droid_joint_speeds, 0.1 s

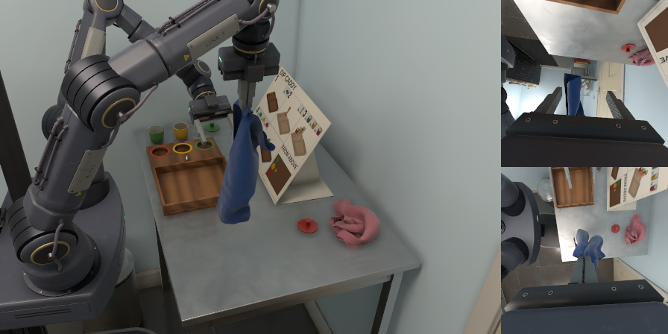R joints -19 30 16 53 -16 105 -67, 475 -68 460, -2 18 -98, 99 14 0, 2. L joints 47 26 30 107 37 57 -121, 449 183 232, 20 -86 -46, 97 23 0, 85. Torso joints 574. Base. Camera 323 -946 900, 15 81 -56, 98 -17 2

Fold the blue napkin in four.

[0.10, 0.09, -0.02, -0.29, 0.00, 0.19, -0.18, 0.97, 0.03, 0.24, 0.18, 0.12, 0.31, -0.16, -0.30, 0.23, 0.000, 0.000, 0.000, 0.00]
